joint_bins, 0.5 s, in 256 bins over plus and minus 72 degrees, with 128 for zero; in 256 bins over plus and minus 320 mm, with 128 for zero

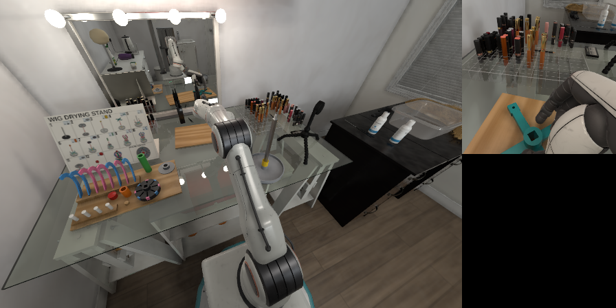R joints -1 47 63 -70 71 115, 869 -140 44, 50 -9 -86, -17 -99 1, 30, tips 22 31 177, 22 102 178, 9 62 105, -14 57 93, -30 55 85. Torso joints 317. Base. Camera 20 128 632, 68 -25 -69, -34 -94 0

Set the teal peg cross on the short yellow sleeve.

128 130 127 128 127 129 57 128 128 128 128 128 128 128 128 128 128 128 128 128 128 128 128 128 128 128
